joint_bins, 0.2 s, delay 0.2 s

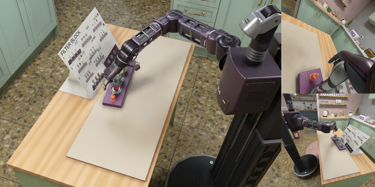R joints 80 62 -90 100 -110 48 -158, 528 -250 131, 0 0 -100, 92 38 0, 46, tips 13 -1 105, 12 79 106, 6 37 58, -8 34 51, -18 33 47. Torso joints 686. Base. Camera 562 749 1168, -11 -67 -74, -99 13 4

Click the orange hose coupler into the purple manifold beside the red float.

133 140 132 142 133 136 128 192 128 128 128 128 128 128 128 128 128 128 128 129 128 128 128 128 128 128 128
